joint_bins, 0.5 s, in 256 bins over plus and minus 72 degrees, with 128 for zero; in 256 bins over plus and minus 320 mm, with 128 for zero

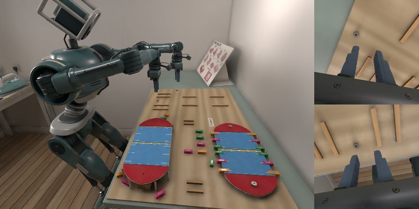R joints 101 -13 -97 73 -76 84 -95, 384 158 103, 0 -1 -100, 0 -100 1, 28. L joints 89 56 -84 89 -90 95 -133, 501 333 101, 0 0 -100, 26 -97 0, 28. Torso joints 326. Base. Camera 550 -802 494, -16 88 -45, 99 14 -7

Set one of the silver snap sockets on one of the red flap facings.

128 128 128 129 128 128 128 66 128 128 128 128 128 128 128 66 128 128 139 128
